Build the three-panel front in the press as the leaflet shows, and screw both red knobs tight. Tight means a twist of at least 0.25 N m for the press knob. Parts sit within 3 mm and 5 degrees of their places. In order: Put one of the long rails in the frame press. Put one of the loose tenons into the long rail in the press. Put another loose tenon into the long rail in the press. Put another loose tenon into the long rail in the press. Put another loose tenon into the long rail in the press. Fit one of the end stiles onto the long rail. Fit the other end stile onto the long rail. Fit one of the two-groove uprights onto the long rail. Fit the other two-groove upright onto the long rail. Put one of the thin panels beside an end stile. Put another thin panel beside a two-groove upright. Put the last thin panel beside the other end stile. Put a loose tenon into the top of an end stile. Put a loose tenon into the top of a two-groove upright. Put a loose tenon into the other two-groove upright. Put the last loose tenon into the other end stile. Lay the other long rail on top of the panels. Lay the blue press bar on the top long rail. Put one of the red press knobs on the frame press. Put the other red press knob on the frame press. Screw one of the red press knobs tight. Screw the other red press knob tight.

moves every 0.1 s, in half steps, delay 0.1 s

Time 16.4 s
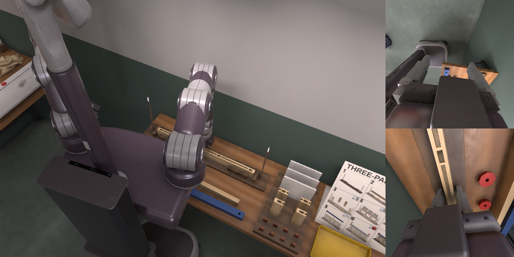C551 R508811460500600500451500413032e506683452 L376771473500600500550500587094e380645462

R500466497
R505454490
R512452481500500500494
R529462461
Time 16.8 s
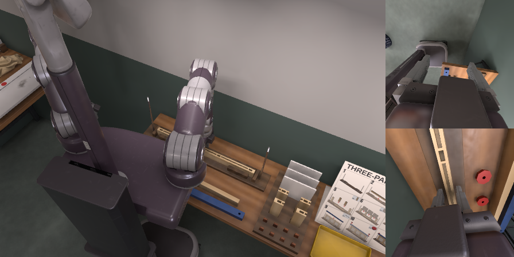C551 R508805459500600500451500413032e507677452 L376771473500600500550500587094e380645462

R546474437
R563480417
R570482405
R573480399
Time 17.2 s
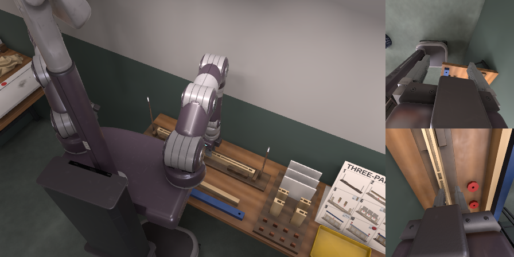C551 R516798448500600500451500413026e517670447 L376771473500600500550500587094e380645462

R575480398
R575480398
R572482395
R570484392
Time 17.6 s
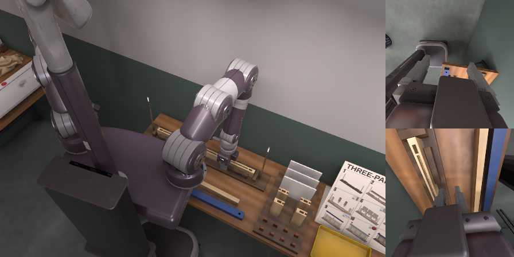C551 R532794427499600501451500413026e538667434 L376771473500600500550500587094e380645462

R565490390
R560498387
R555502381
R547508382
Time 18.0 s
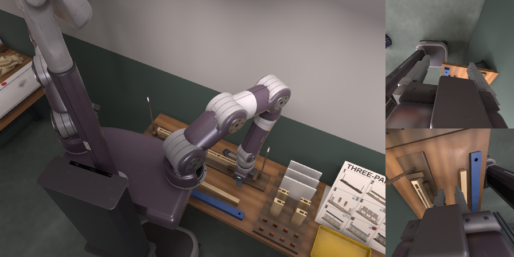C551 R546792405499600501451501413026e557665409 L376771473500600500550500587094e380645462

R543512381
R539516382
R537520389
R535530410
